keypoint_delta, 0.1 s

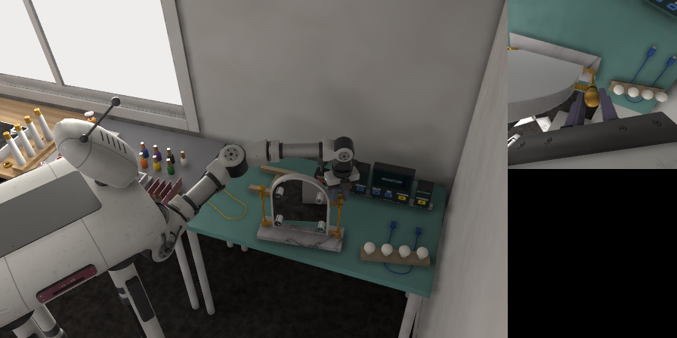R 218 1178 1172, 0 100 1, 98 0 22, 25. Base. Camera 1415, -5 66 75, 100 8 0

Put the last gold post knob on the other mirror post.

R501501500508500520491500477 B500500500
